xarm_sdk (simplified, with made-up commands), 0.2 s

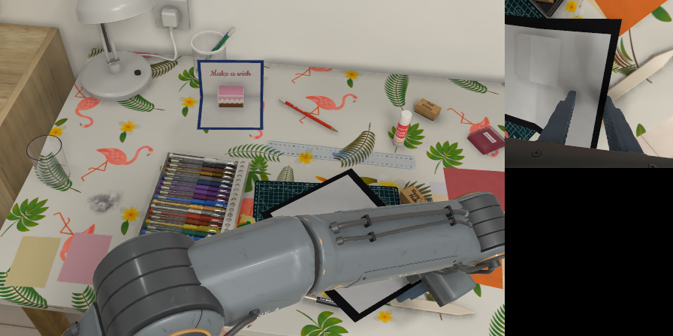R 743 -178 791, 6 27 -96, -23 -93 -28, 41. Camera 245 -325 1649, 45 45 -77, 70 -71 0
arm.set_servo_cartesian([743.2, -177.7, 791.4, -163.8, 0.4, -14.1])
arm.set_gripper_position(270)

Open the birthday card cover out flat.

arm.set_servo_cartesian([744.2, -174.9, 790.1, -164.3, 0.4, -14.0])
arm.set_gripper_position(261)
